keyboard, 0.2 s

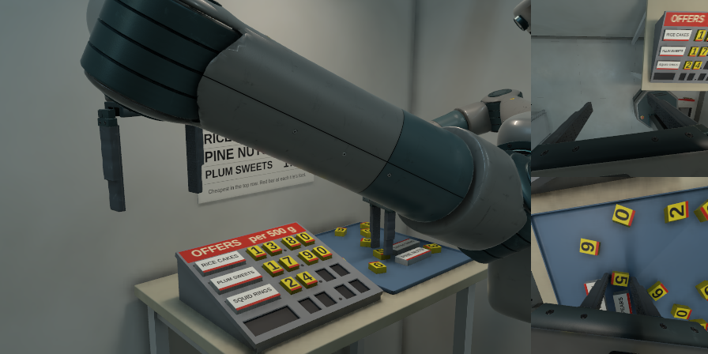R 310 475 1327, 0 100 0, -37 0 93, 50. L -162 174 739, 0 100 0, 68 0 73, 128. Base. Camera 510, 0 20 98, 100 2 0

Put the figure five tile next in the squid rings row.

R> f4
